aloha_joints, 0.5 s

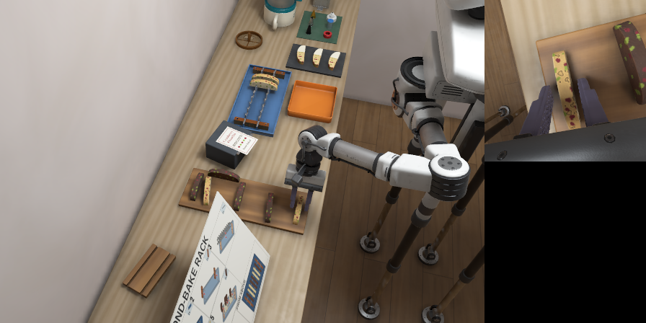R joints -102 103 98 134 105 85 -119, 525 287 904, 3 36 -93, 100 -8 0, 32. Torso joints 641. Base. Camera 573 1127 2107, 10 -63 -77, -98 -18 2
[-1.786, 1.804, 1.702, 2.336, 1.824, 1.490, -2.069, 0.29, 0.641, 0.000, 0.000, 0.000]

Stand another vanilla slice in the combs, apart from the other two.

[-1.779, 1.793, 1.727, 2.336, 1.851, 1.480, -2.072, 0.12, 0.641, 0.000, 0.000, 0.000]
